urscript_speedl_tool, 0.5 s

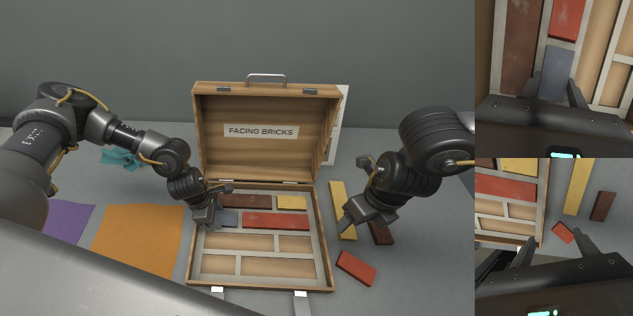R 288 526 217, 0 100 0, 94 0 34, 74. L -60 677 295, 33 94 -2, -7 0 -100, 50. Base. Head 17 52. Camera 707, 0 78 62, 100 0 0

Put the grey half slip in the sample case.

speedl(in_tool([0.000, 0.000, 0.000, 0.00, 0.00, 0.00]), a=5) # right
rq_move(84) # right
speedl(in_tool([0.001, -0.004, 0.000, 0.00, 0.00, 0.00]), a=5) # left
rq_move(163) # left
set_base([0.000, 0.000, 0.000])
set_head([0.00, 0.00])
